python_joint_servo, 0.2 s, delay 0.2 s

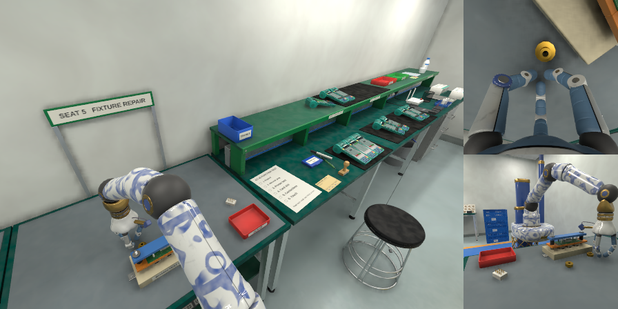R joints -2 53 17 70 -16 58 -82, 632 115 21, 1 1 -100, -22 97 0, 15, tips 0 -15 146, 13 8 147, -13 8 146. Torso joints 431. Base. Camera 13 99 723, 68 -49 -54, -58 -81 0
arm.servo_j([-0.030, 0.933, 0.297, 1.224, -0.275, 1.015, -1.440])
arm.gripper.move(0.015)
arm.move_thumb(0.000, -0.015, 0.146)
arm.move_index(0.013, 0.008, 0.147)
arm.move_middle(-0.013, 0.008, 0.146)
torso.move(0.431)
base.move(0.000, 0.000, 0.000)

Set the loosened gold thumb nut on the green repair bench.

arm.servo_j([-0.058, 0.847, 0.220, 1.294, -0.192, 1.011, -1.105])
arm.gripper.move(0.002)
arm.move_thumb(0.000, -0.010, 0.146)
arm.move_index(0.008, 0.005, 0.146)
arm.move_middle(-0.007, 0.004, 0.147)
